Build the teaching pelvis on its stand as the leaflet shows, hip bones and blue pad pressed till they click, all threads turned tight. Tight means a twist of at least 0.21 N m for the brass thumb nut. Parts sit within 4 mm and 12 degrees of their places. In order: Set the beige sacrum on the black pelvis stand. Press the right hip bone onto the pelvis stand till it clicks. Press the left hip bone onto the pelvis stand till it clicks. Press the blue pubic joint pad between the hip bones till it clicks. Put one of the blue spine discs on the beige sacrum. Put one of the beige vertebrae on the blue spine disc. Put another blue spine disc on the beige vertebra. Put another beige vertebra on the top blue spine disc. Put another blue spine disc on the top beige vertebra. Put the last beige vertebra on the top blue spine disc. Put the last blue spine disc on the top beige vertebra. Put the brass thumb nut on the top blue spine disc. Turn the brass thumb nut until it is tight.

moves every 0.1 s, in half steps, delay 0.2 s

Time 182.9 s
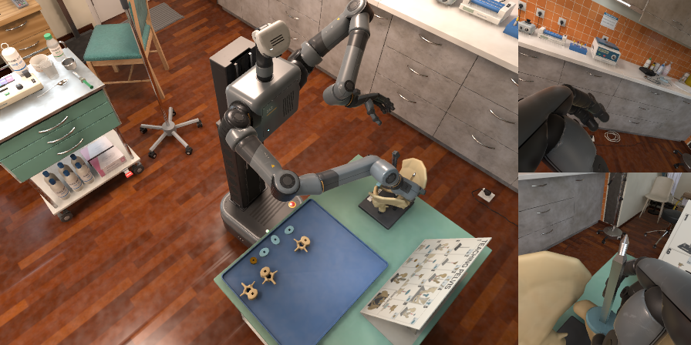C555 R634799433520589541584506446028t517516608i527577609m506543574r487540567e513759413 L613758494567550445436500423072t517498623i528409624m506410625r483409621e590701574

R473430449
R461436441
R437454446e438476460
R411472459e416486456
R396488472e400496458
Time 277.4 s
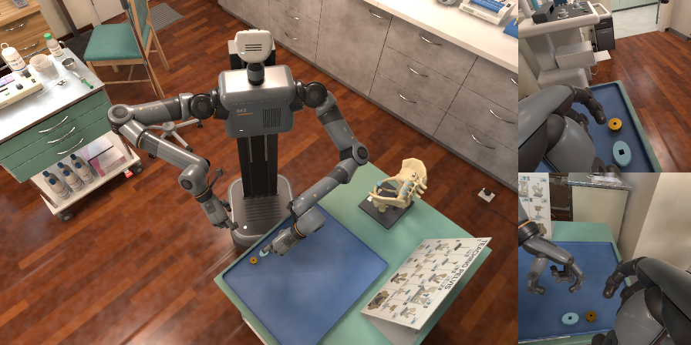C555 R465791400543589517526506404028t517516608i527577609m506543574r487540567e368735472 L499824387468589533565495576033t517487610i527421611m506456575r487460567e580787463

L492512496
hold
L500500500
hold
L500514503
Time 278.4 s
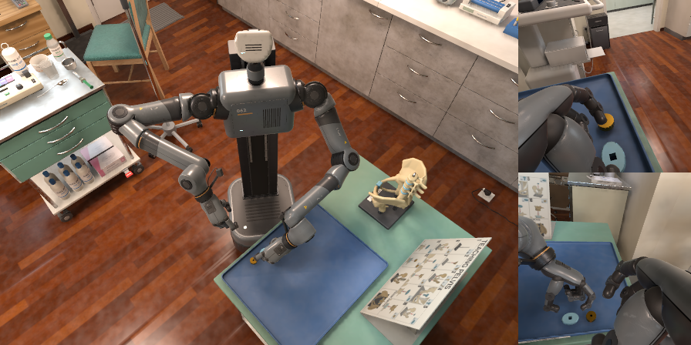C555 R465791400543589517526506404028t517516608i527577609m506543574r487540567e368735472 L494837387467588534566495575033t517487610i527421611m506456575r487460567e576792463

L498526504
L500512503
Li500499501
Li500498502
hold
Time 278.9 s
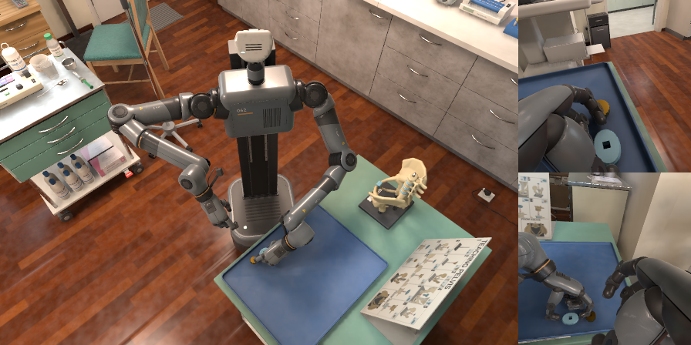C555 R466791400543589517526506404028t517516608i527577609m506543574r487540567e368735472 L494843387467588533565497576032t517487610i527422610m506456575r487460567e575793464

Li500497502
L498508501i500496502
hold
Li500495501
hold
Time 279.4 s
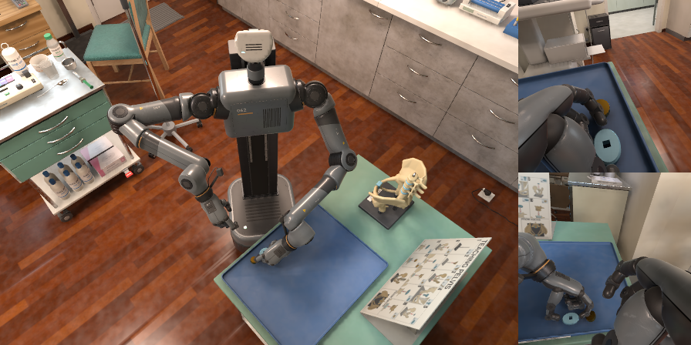C555 R466791400543589517526506404028t517516608i527577609m506543574r487540567e368735472 L494843387466588532565497576031t517487610i527423611m506456575r487460567e575794465

hold
Li501495501
Lt500496498i500501499
L497508500t500495498i500504498
hold
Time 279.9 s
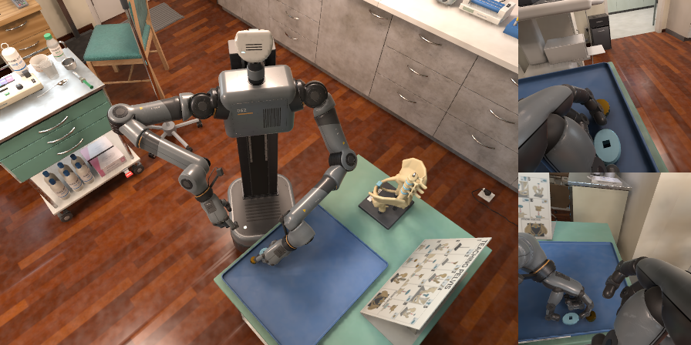C555 R466791400543589517526506404028t517516608i527577609m506543574r487540567e368735472 L494843387466588532565497576032t517487610i527421611m506456575r487460567e575794465

Lt500496499i500504499
L501504502t500496500i500505500
Lt500497500i500500501
L500504500t500499500i500502500m500500499r500500499
L500508500t500497499i500504499m500500497r500500497
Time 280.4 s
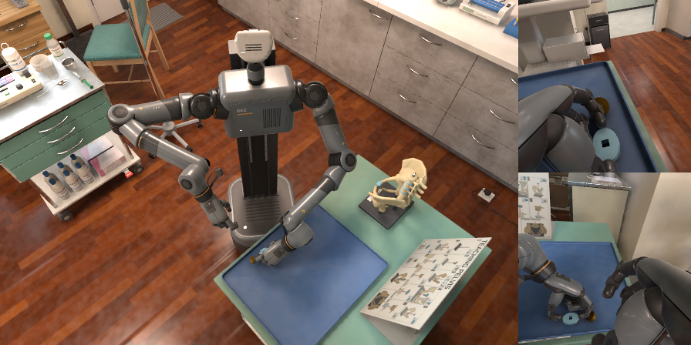C555 R465791400543589517526506404028t517516608i527577609m506543574r487540567e368735472 L493844387467588533566496575024t517482608i526426609m506456575r487460567e574794464

hold
L501508502t500496499m500500497r500500497
Lm500500497r500500497
hold
Lm500500497r500500497
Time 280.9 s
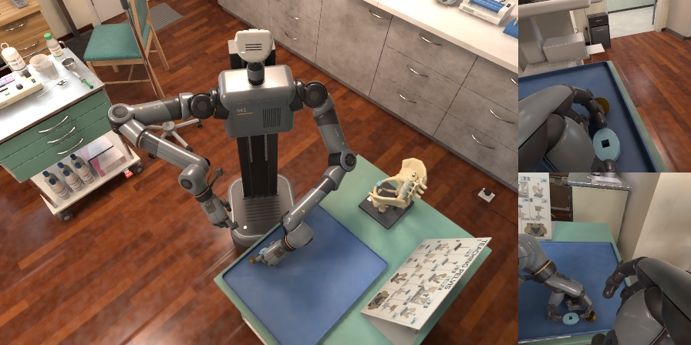C555 R465791400543589517526506404028t517516608i527577609m506543574r487540567e368735472 L493844387467588533566497575024t517482608i526426609m506456572r487460563e574794464

hold
Lm500500497r500499498
L500494500500500500500
L502476499502500499500
L500452497502498499500i500505499r500499499
L495428497497492497500t501498500i500503499
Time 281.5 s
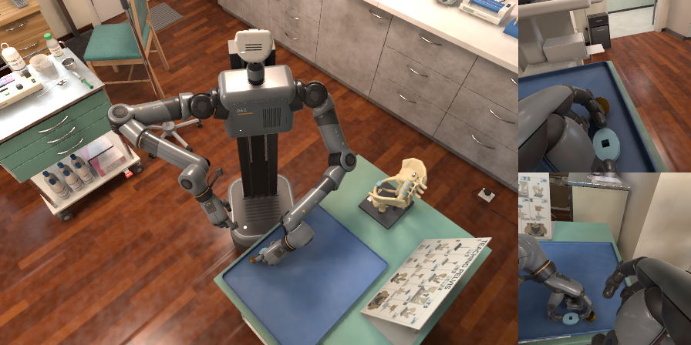C555 R466791400543589517526506404028t517516608i527577609m506543574r487540567e368735472 L493843387467588533566497575024t517482608i526426609m506456567r487459559e575793464

L488414492491482495500r500500501
L480404485485472494500m500500501
L472400482481464493500t500497499i500503499
L468398480479460491500i500504499
L468398480479458491500t500496499m500500499r500500499
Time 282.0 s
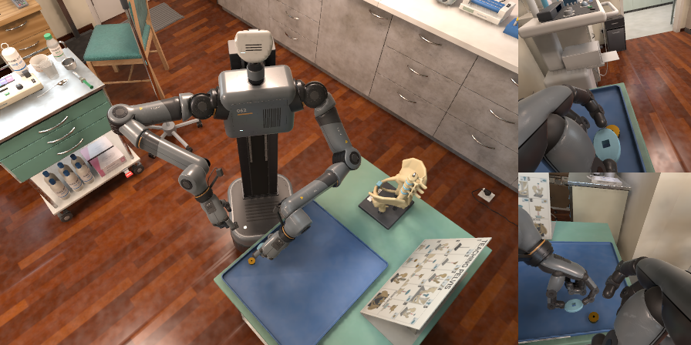C555 R466791400543589517526506404028t517516608i527577609m506543574r487540567e368735472 L490822385466592520552501585024t517482608i526426609m506456567r487458560e578790463

L476400484478456492500i500505498
L493404485479456494500t501495499m500499498r500499498
L522410492483454496500m500499498r500499498
L551420499486454499500m500499498r500499498
L573428504487454503500m500500498
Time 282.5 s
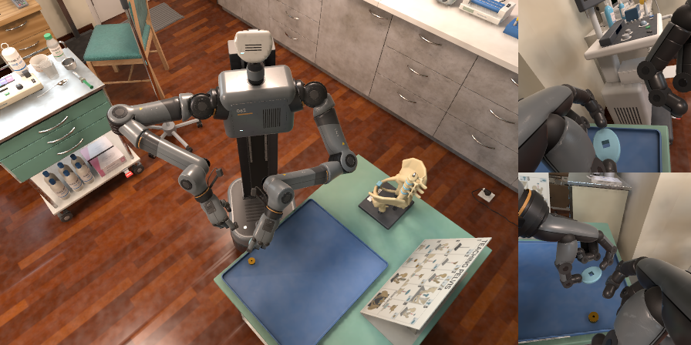C555 R465791400543589517526506404028t517516608i527577609m506543574r487540567e368735472 L485795379470595490515516598024t517482608i526426609m506456566r487458558e572788458

L583432506490454503500
L585434505490454503500
L583436506490452503500
L585440508491454502500e513486497
L588444512491454502500e517484499
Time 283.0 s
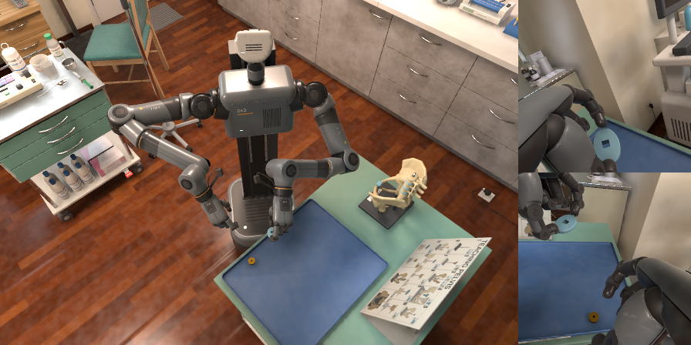C555 R466791400543589517526506404028t517516608i527577609m506543574r487540567e368735472 L506775380475591466472526592025t517482608i526426609m506455564r486457557e576788460

L595454523494456505500e519492507
L597470531495460507500e523502518
L597482539497462505500e527508527
L596488543498464507500e528510531
L589492541499468506500
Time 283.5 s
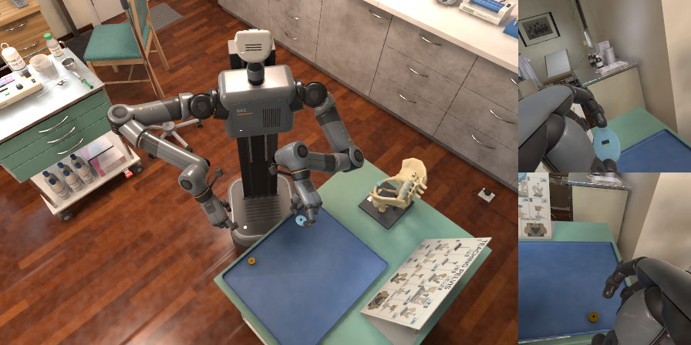C555 R465791400543589517526506404028t517516608i527577609m506543574r487540567e368735472 L531762385486587452436530571025t517482608i526426609m506455564r486457557e582787464

L580496537499470506500e548486533
L580496537499470506500e594432541
L580494537499470506500e610402551
L583492540499470506500e591406559
L587490542498468507500e571426569
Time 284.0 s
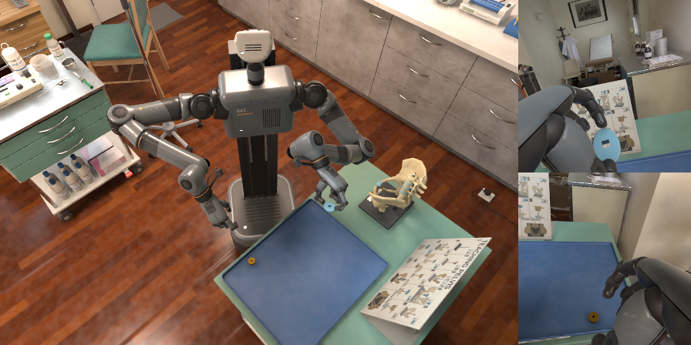C555 R465791400543589517526506404028t517516608i527577609m506543574r487540567e368735472 L554760396495585447416526548025t517482608i526426609m506455564r486457557e601777475

L594490544496466508500e554440577
L597490544498466510500e543452579
L598492546498464510500e533458580
L597498547499460508500e525456573
L594504547499456508500e519450570
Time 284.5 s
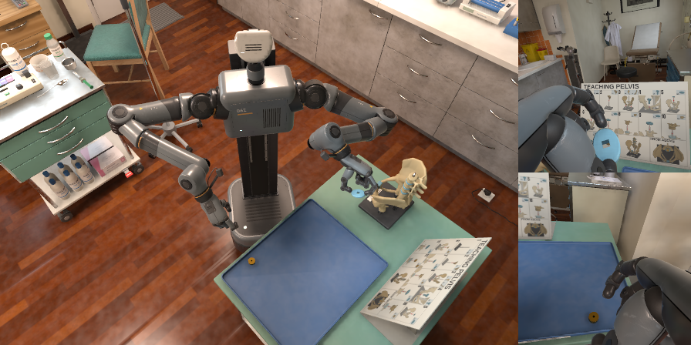C555 R465791400543589517526506404028t517516608i527577609m506543574r487540567e368735472 L579757407505583444404519520025t517482608i526426609m506455564r486457557e615761496

L590514545501452510500e514446564
L587520542502452512500e508442553
L587522542503450510500e504446546
Re500498500 L584522542503450510500e501454538
L584524542502452512500e496458532
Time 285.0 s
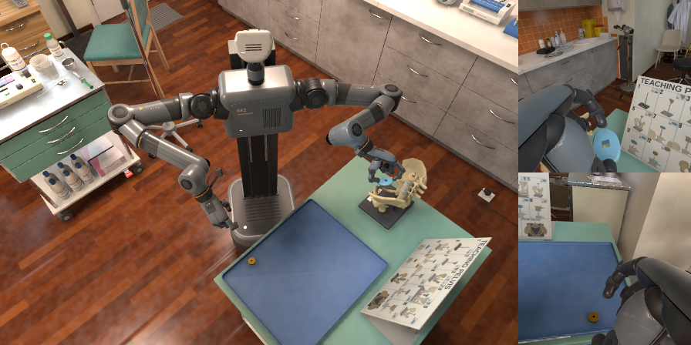C555 R465791400543589517526506404028t517516608i527577609m506543574r487540567e368735472 L604761420518584449403508479025t517482608i526426609m506455564r486457557e618747513

L583524540502452512500e497468528
L583524540503452510500e498472523
L576522535502456509500e497474515
L560516528501466507500e496478508
L539510519501478504500t501496499e498490504
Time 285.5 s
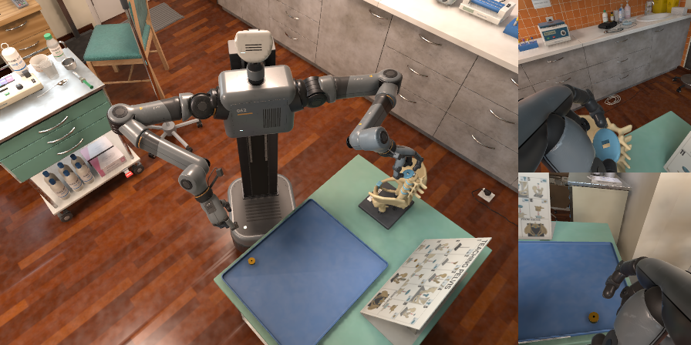C555 R466791400543589517526506404028t517516608i527577609m506543574r487540567e368734472 L627767431529587461421499439025t517482608i526426609m506455564r486457557e617739520

L519504510501488502500i500504499e500494503
Lt501498499i500503499m500500502r500500501
Lm500500503r500501502
Lt500498500m500501504r500501503
L498502501501502502500
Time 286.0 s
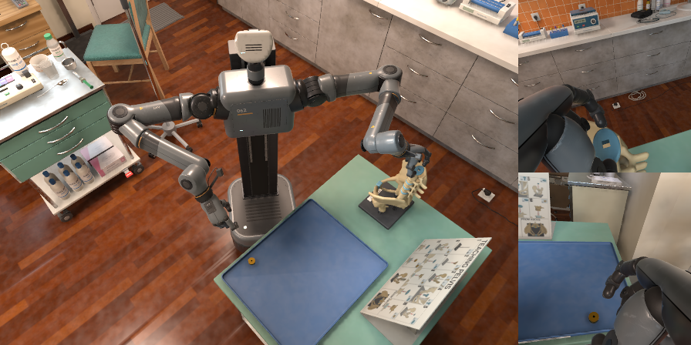C555 R466791400543589517526506404028t517516608i527577609m506543574r487540567e368734472 L635769434531588465431496428025t518482608i526426609m506455564r486457557e617737520

L496506501498504504500r500501502
L493510504497506505500
L494516502
L498520501498502501500
L500524500
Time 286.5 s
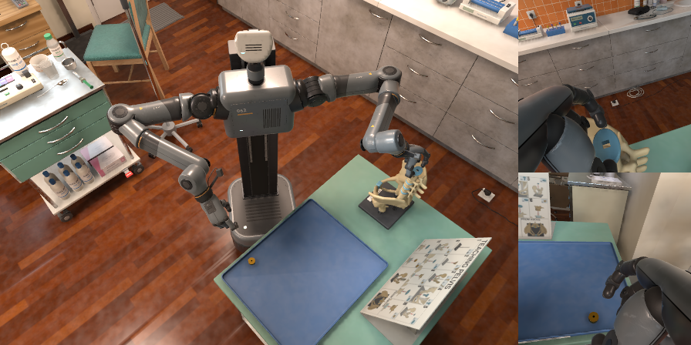C555 R466791400543589517526506404028t517516608i527577609m506543574r487540567e368734472 L633771435528589464429494430024t517482608i526427609m506456568r487459561e617741522

L498524501
L498522501
L500518500
L500510500
hold
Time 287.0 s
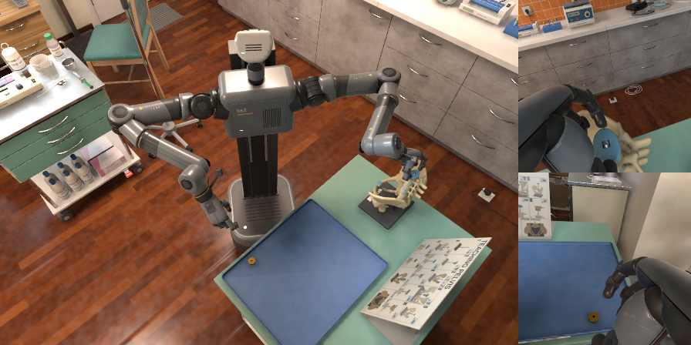C555 R466791400543589517526506404028t517516608i527577609m506543574r487540567e368734472 L633777435527589463428493431024t517482608i526427609m506456568r487459561e617742523

hold
Lm500500501
Lt500499500i500501500
Lt500501500i500499500m500500499
Lm500500499
Lt500502500i500498500
Lt500503500i500497500
Lt500505502i500496502
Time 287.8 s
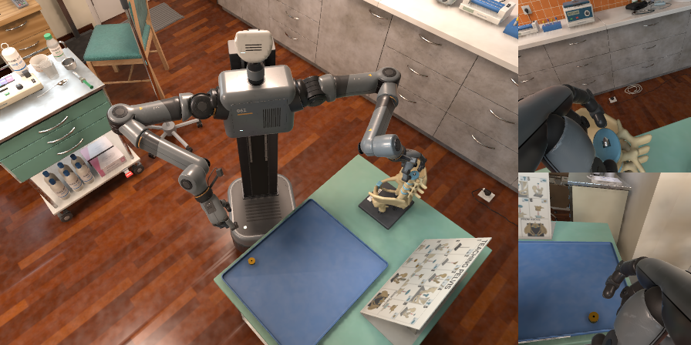C555 R465791400543589517526506404028t517516608i527577609m506543574r487540567e368734472 L633778435527589463428493431026t518483608i526426609m506456567r487459561e617742523

Li500496503m500500503r500500503
Lt500502502m500500505r500501504
Li500498501m500500506r500501504
Lr500500503
hold
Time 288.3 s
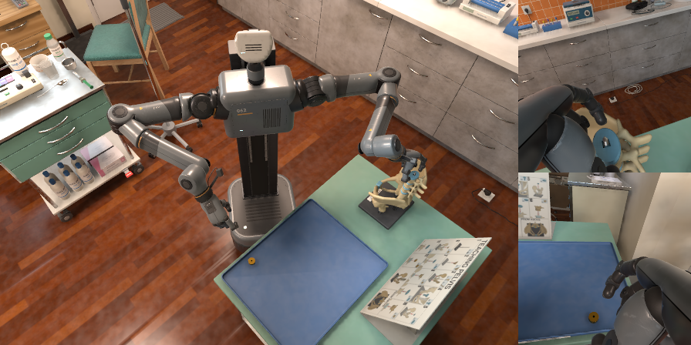C555 R466791400543589517526506404028t517516608i527577609m506543574r487540567e368734472 L633778435527589463428493431033t517488610i527421612m506457571r487460564e617742523

Lm500500501
Lr500500501
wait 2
L497496505
L490490513
L487488516e499506511
L489488515e499500511
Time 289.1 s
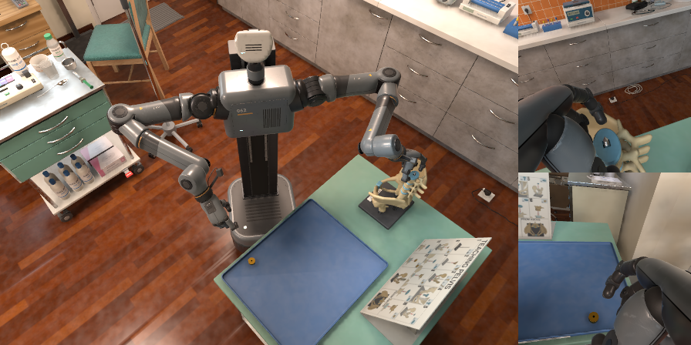C555 R466791400543589517526506404028t517516608i527577609m506543574r487540567e368734472 L633777435527589463428493431033t517488610i527420612m506457574r487460567e617744524

L493492511e499500508
hold
hold
hold
Lt500501501i500498502m500500502
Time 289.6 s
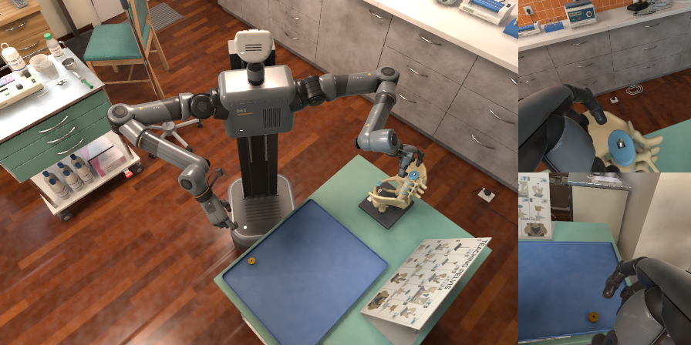C555 R465791400543589517526506404028t517516608i527577609m506543574r487540567e368734472 L631775438527589463428493431033t517488610i527420612m506457574r487460567e617744526

Lt500505507i501492509m500497516
Lt499515512i501482513m500483537
Lt500520510i501481509m500452545
Lt500518504i501485502m500442532
Lm500458512
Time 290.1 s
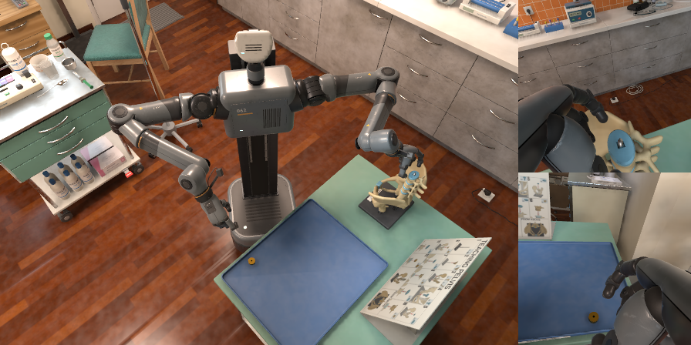C555 R465791400543589517526506404028t517516608i527577609m506543574r487540567e368734472 L631775438527589463428493431054t517497620i528405624m506449602r487460567e617744525

Lt500504500i500496499m500478501
Lt500503500m500491500
Li500499500
L500498500t500495501i500503501m500501500
L507492502492502496500t500488502i499512502m500508500
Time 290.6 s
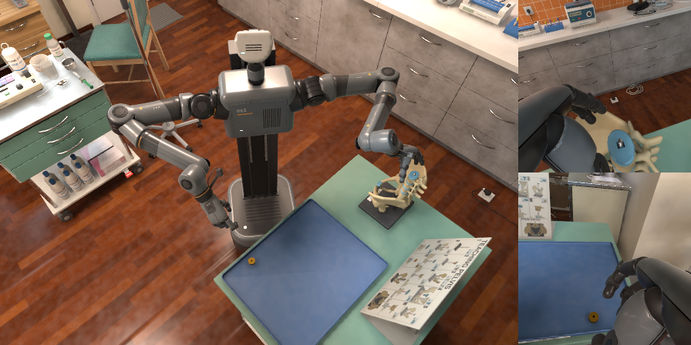C555 R465791400543589517526506404028t517516608i527577609m506543574r487540567e368734472 L631775438527589463428493431096t517512622i529394623m506394625r487460567e617744525

L517480504481508493500t500483501i498516501m500512500
L526470509470512489500t500486500i499513500m500512500
L534460516463514484500t500489500i499510500m500512500
L538456518459514482500t500489500i499511500m500512500
L541454515456516479500t500490500i499512500m500512500e462562573
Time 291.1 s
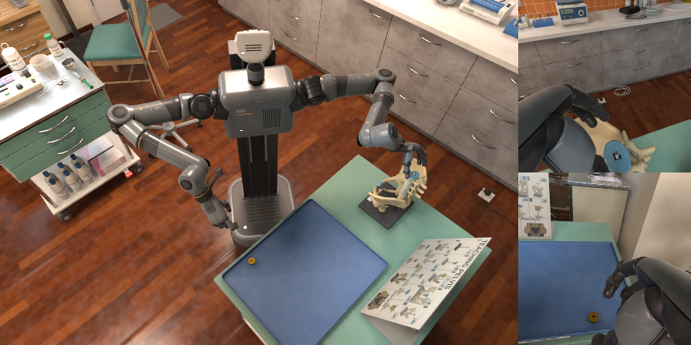C555 R465791400543589517526506404028t517516608i527577609m506543574r487540567e368735472 L635770439530580447423487437070t517495623i527410625m506406625r487460567e614755536

L541454515456516479500i499511500m500512500e455558571
L540456514456516482500i500505500m500511500e452558561
L539456512456516482500t500498500i500504500m500505500e450556552
L540458511456518479500t500497500m500503500e448558544
L525464502460520477500t500497500e449554532
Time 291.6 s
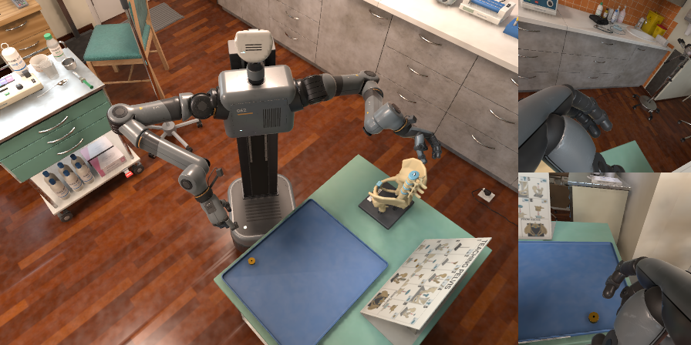C555 R466791400543589517526506404028t517516608i527577609m506543574r487540567e368734472 L646756442531547417412480456043t517484623i526425625m506425625r487460567e603771552

L504472492465524474500t500497500i500503500m500503500
L474484478474528469500t500501500i500500499m500501500
L451496466482532466500t500499500i500499500
L437502459486532465500m500499500
L434504456486534465500e466542494
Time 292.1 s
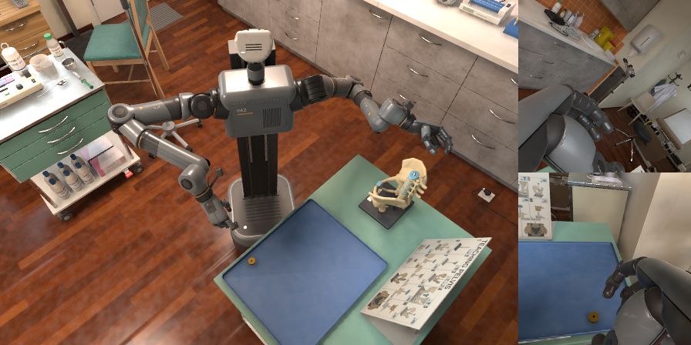C555 R466791400543589517526506404028t517516608i527577609m506543574r487540567e368734472 L646748440518514403402494481038t517482624i526428624m506427625r487460567e590784558

L436504457487534466500e471540487
L436504457489534465500e475542479
L430508457489534465500e477540475
L422514456493534467500
L413524458498532470500
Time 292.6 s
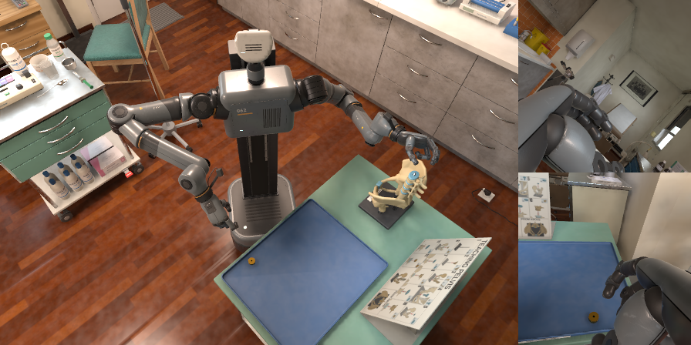C555 R466791400543589517526506404028t517516608i527577609m506543574r487540567e368734472 L630748430494503400403523506038t517481624i526426625m506426625r487460567e584793555

L410532461501530473500
L408538465505528475500
L409540466508526478500
L409540466508526478500
L408540465508526478500
